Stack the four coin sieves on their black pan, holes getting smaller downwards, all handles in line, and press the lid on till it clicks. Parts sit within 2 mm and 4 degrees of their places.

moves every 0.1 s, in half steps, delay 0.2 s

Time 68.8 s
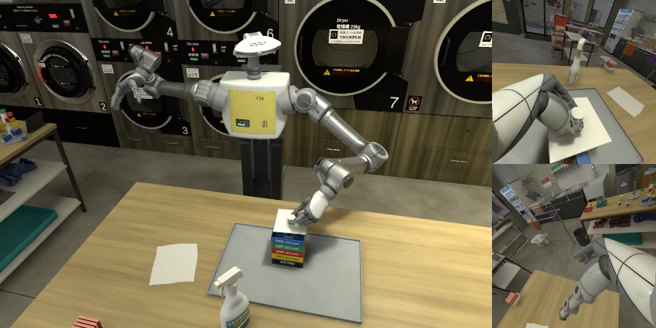C533 R366651610506558418403523509104t509490633i525612635m507613635r489613631e372672713 L536726498433571523526494596014t515472634i517432635m507451568r489453560e631712579

L502514501503500499500t502481495
L500520500t502481495
L496516499t502481495
L494510498t502481495
L492506497
L493504496
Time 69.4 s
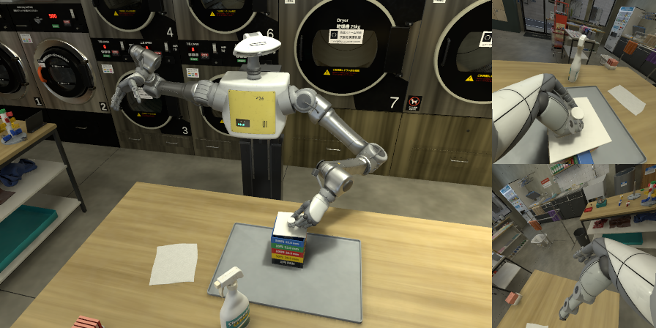C533 R366651610506558418403523509104t509490633i525612635m507613635r489613631e372672713 L536729498433571524526492596014t515472634i517432635m507451568r489453560e630714579

L493502496499500502500
L494504498496500505500
L499506502495500509500
L505506504494500511500
L505506504494500511500
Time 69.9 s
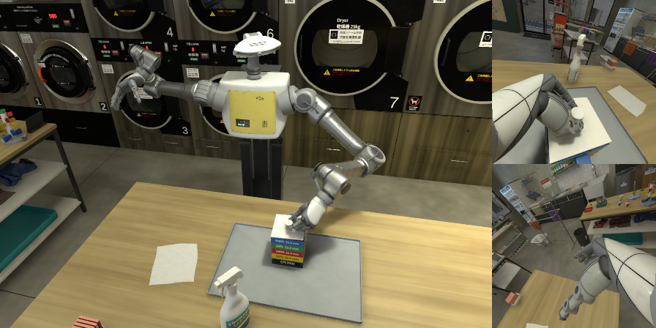C533 R366651610506558418403523509104t509490633i525612635m507613635r489613631e372672713 L534731497432570523526494596014t515473634i517433635m507451568r489453560e628716578

L503508503496500507500t503480495i502516495
hold
hold
L503502503500508500500t503478493i503519493
L508502503500516500500t503475492i503521492
